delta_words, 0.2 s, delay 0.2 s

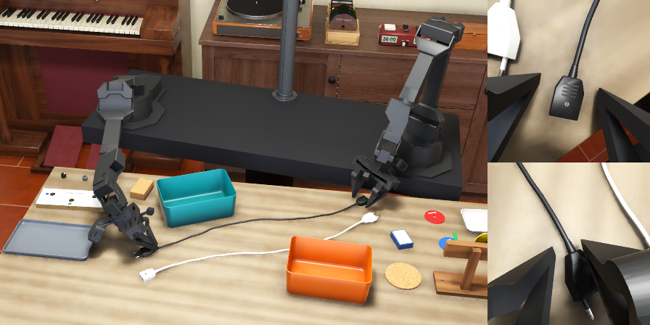R -212 1122 1189, 55 82 -13, 22 -30 -93, 25. L 362 1122 1392, -30 93 -19, -57 -2 82, 52. Camera 1137, 1 58 81, 100 -2 0

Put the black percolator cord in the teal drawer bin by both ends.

R right 12 near 2 tipnear 1 close 25 L right 4 down 3 away 4 tipaway 0 close 39
